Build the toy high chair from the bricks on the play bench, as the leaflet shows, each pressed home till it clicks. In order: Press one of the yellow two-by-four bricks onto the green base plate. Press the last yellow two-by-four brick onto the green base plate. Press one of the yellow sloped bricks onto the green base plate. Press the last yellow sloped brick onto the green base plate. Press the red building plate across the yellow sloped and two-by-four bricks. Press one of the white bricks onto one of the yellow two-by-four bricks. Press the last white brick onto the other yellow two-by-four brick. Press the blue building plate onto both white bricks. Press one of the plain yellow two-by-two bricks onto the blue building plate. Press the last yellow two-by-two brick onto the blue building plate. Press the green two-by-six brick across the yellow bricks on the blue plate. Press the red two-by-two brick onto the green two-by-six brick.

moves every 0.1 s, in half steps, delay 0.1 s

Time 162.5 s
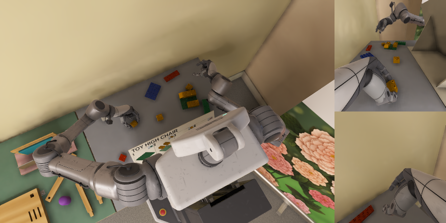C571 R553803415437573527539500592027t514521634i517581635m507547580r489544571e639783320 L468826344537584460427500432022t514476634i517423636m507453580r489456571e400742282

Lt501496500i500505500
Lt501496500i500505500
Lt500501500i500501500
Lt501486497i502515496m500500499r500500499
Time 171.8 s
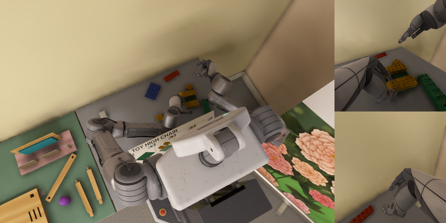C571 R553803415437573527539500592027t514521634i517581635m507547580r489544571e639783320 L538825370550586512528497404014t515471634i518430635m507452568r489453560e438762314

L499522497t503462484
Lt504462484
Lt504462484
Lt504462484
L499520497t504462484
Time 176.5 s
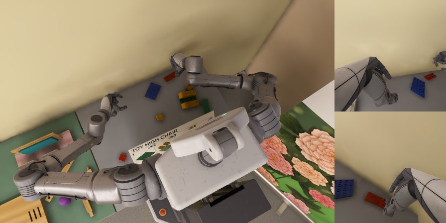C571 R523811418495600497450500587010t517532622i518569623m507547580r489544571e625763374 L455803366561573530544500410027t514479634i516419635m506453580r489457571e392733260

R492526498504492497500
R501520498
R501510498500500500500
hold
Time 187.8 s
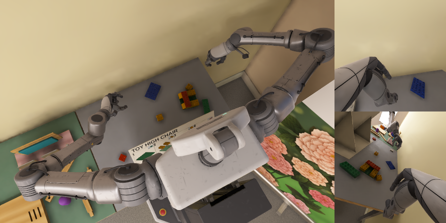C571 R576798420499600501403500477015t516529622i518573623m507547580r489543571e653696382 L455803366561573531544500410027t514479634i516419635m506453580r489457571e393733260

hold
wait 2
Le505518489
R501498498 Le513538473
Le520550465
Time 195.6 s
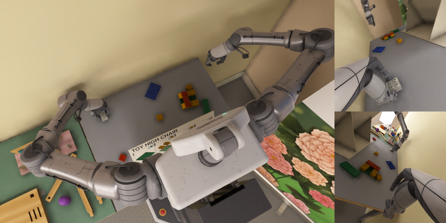C571 R576798420500600501403500477015t516529622i518573623m507547580r489543571e653696382 L426826354510598482412500453018t515474634i516427636m506453580r489457571e395732280

Lt500501500i500501500
Lt501486497i502515496m500500499r500500498
Lt503471490i505529489m500500496r500500497
Lt504461484i507537482r500500497
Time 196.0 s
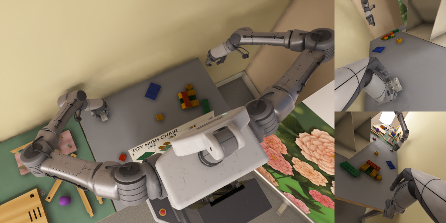C571 R576798420500600501403500477015t516529622i518573623m507547580r489543571e653696382 L426826354510598482412500453015t515472634i517430635m506453579r489457570e395732280

Lt504462484m500500497r500500497
Lt505462484i506538482m500500497r500500497
Lt505462484m500500497r500500497
Lt504462484m500500497r500500497
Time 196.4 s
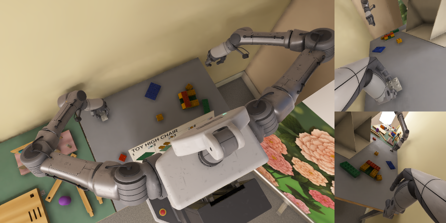C571 R576798420500600501403500477015t516529622i518573623m507547580r489543571e653696382 L426826354510598482412500453013t515471634i516430635m507453574r490457566e395732280

Lt504462484m500500497r500499497
Lt504462484m500500497r500499497
Lt504462484m500500497
L499498497t504462484m500499497r500499498
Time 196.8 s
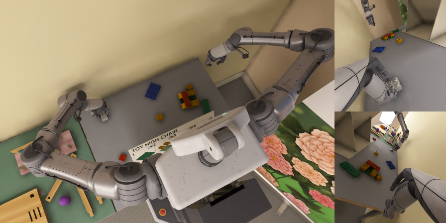C571 R576798420500600501403500477015t516529622i518573623m507547580r489543571e653696382 L426826354510598482412500453013t515471634i516430635m507453571r489456562e395732280

Lt504462484
Lt504462484r499499499
Lt504462484r499498499
Lt504462484
L504486497t504462484
L510462498t504462484
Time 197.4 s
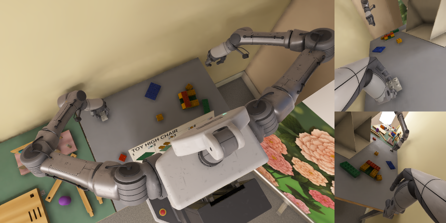C571 R576798420500600501403500477015t516529622i518573623m507547580r489543571e653696382 L426826354510598482412500453014t515471634i516430635m507452568r489453560e395732280

L527438500t504462484e487460500
L551422501t504462484
L569416501500496500500t504462484
L578418501500490500500t504462484
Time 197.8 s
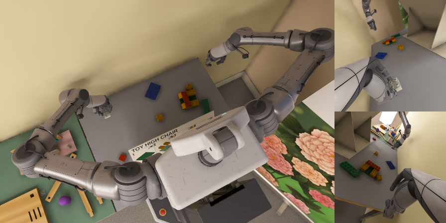C571 R576798420500600501403500477015t516529622i518573623m507547580r489543571e653696382 L434813355509598482412500453014t515471634i516430635m507452568r488453560e392724279

L581422503500484500500t504462484
L584424502501480498500t504462484
L586426503501476498500t504462484
L587428505499474497500t504462484
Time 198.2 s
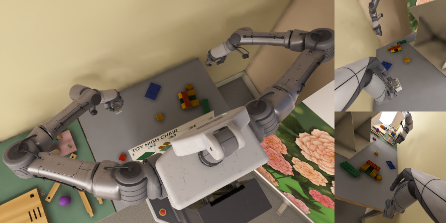C571 R576798420500600501403500477015t516529622i518573623m507547580r489543571e653696382 L451796356511598484418499443014t515471634i516430635m507452568r488453560e390715278

L589434511499474497500t504462484
L592436517501472498500t504462484
L594442523501470498500t504462484
L594444527501468498500t504462484
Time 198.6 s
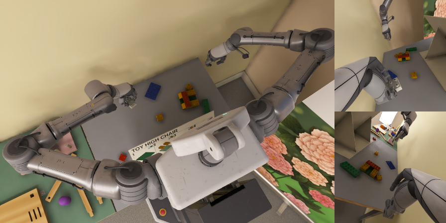C571 R576798420500600501403500477015t516529622i518573623m507547580r489543571e653696382 L470782359514598486431499428014t515471634i516430635m507452568r488453560e390713281

L594450531501468498500t504462484
L596454537501466498500t504462484
L595460543501466498500t504462484
L595464548503466499500t504462484e562542596
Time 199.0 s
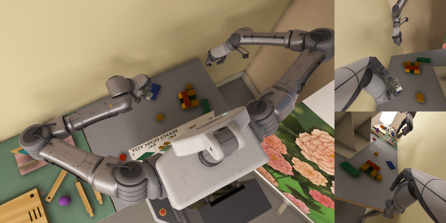C571 R576798420500600501403500477015t516529622i518573623m507547580r489543571e653696382 L490772367518598489449500414014t515471634i516430635m507452568r488453560e396722294

L593470551502466501500t504462484e572536601
L592474553500466500500t504462484e584534600
L593480556500466500500t504462484e592530598
L594488554502466501500t504462484e601524593
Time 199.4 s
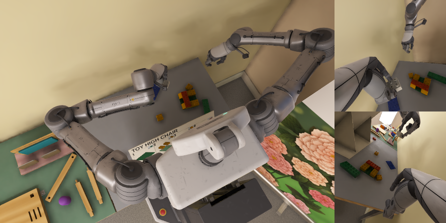C571 R576798420500600501403500477015t516529622i518573623m507547580r489543571e653696382 L510766379520598494472500404014t515471634i516430635m507452568r488453560e411730314

L595500552502468501500t504462484
L594516549502468501500t504462484
L588540540502470501500t504462484
L579566526502470501500t504462484
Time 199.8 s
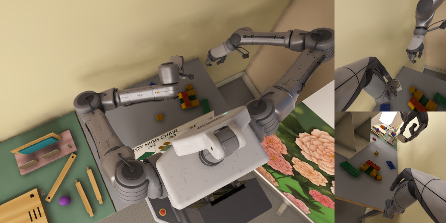C571 R576798420500600501403500477015t516529622i518573623m507547580r489543571e653696382 L530768390520598499495500400014t515471634i516430635m507452568r488453560e433735332

L561586513502472501500t504462484e585558509
L543602499502472501500t503462484e566562493
L528610489502474501500t503462484e553566480
L520614483500478500500t503462484e544566471
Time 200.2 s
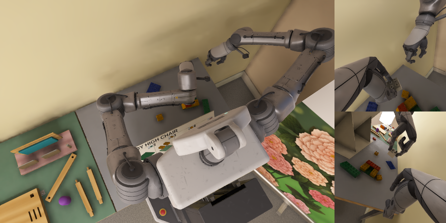C571 R576798420500600501403500477015t516529622i518573623m507547580r489543571e653696382 L542786393520598503515500401014t515471634i516430635m507452568r488453560e452747335

L516610481500482500500t503462484e539560468
L516606481500486500500t503462484e536552469
L513588487502492501500t503462484e528540476
L507562490t503462484e518526482
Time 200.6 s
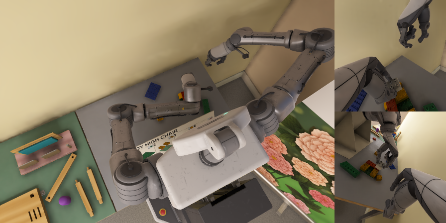C571 R576798420500600501403500477015t516529622i518573623m507547580r489543571e653696382 L546808390519598505527500404014t515471634i516430635m507452568r488453560e460759329

L502538492t503462484e508514488
L500520496t503462484e504506496
L499510497t503462484
Lt503462484
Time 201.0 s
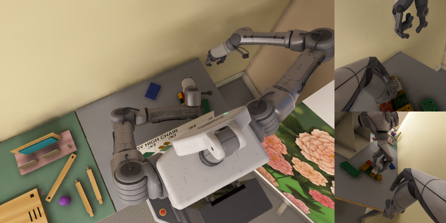C571 R576798420500600501403500477015t516529622i518573623m507547580r489543571e653696382 L547816389519598506528501404014t515471634i516430635m507452568r488453560e463763326

Lt503462484
Lt503462484
Lt503462484
Lt503462484
Lt503462484
Lt503462484
Lt503462484
L499500497t503462484
L502504496501498498500t503462484
L502506496t503462484
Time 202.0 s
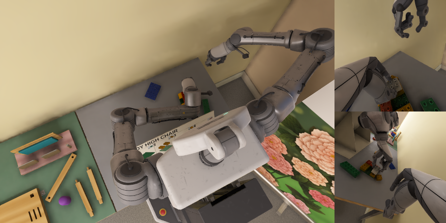C571 R576798420500600501403500477015t516529622i518573623m507547580r489543571e653696382 L547817389519598506528501404014t515471634i516430635m507452568r488453560e463764326

L499506497t503462484
L498504499t503462484
L496502498t503462484
L496502498t503462484
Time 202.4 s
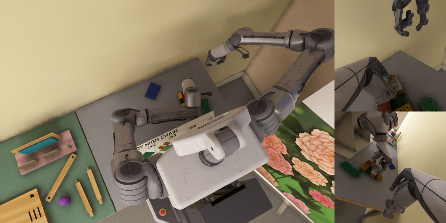C571 R576798420500600501403500477015t516529622i518573623m507547580r489543571e653696382 L547818389519598507529501404014t515471634i516430635m507452568r488453560e463765325

Lt503462484
L499502497t503462484
L499504497t503462484
L499506497t503462484
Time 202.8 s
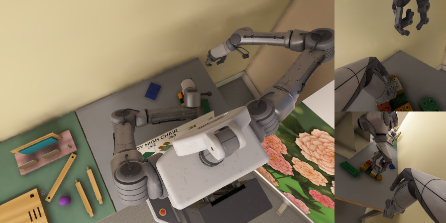C571 R576798420500600501403500477015t516529622i518573623m507547580r489543571e653696382 L547819389519598507529501404014t515471634i516430635m507452568r488453560e463765325

L499510497t503462484
L501516498t503462484
L501520498t503462484
L499518497t503462484
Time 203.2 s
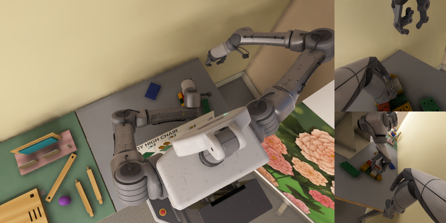C571 R576798420500600501403500477015t516529622i518573623m507547580r489543571e653696382 L547820390519598507528501404014t515471634i516430635m507452568r488453560e463765325

Lt504462484
Lt504463484
Lt504463484
Lt504463484
L499514497t502480494i504521493
L499508497t500500501i500500501
L499502497t500501500i500499500
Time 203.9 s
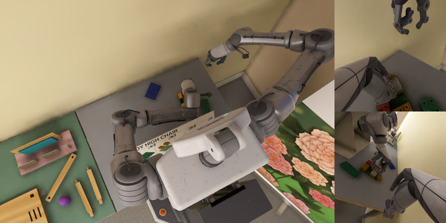C571 R576798419500600501403500477015t516529622i518573623m507547580r489543571e653696382 L547820390520598507528501404014t515471633i516430635m507452568r488453560e463765324

L500498496
L500492496t500500499i500500499e499492506
Li500500499
Lt500503500i500496500m500500501
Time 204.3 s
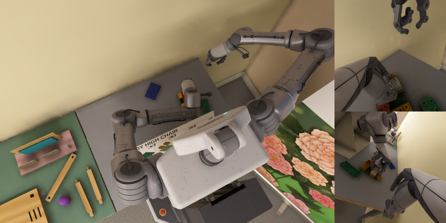C571 R576798420500600501403500477015t516529622i518573623m507547580r489543571e653696382 L547820389519598507529501404018t515473634i516427635m507452568r488453560e463765325

Lt499507500i500491500m500501506r500502505
Lr500501505
Lt500503501i500496500m500500507r500501506
Lm500500506r501501506
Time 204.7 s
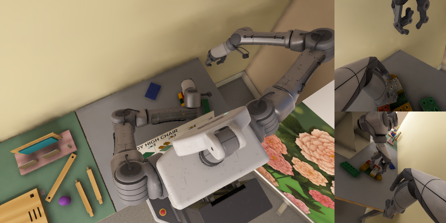C571 R576798420500600501403500477015t516529622i518573623m507547580r489543571e653696382 L547820389519598507529501404027t514479633i516420635m507453573r489455564e463765325

L498488499i500501500m500500505
L498468499r500501504
L496448507r500501502
L493432523m500500501e495466529
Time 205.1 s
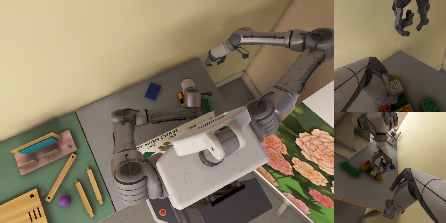C571 R576798420500600501403500477015t516529622i518573623m507547580r489543571e653696382 L547817390519598507528501404027t514479634i516419635m507453579r489456570e463764325

L492432534
L490444538
L493464528
L496482512
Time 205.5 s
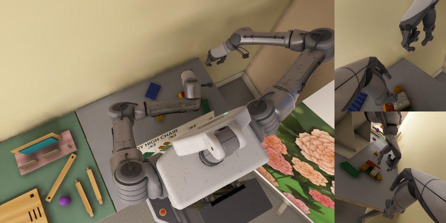C571 R576798420500600501403500477015t516529622i518573623m507547580r489543571e653696382 L545804396519598507529501404027t514479634i516419635m507453580r489456571e461758331

hold
hold
L499498497
Le496478516
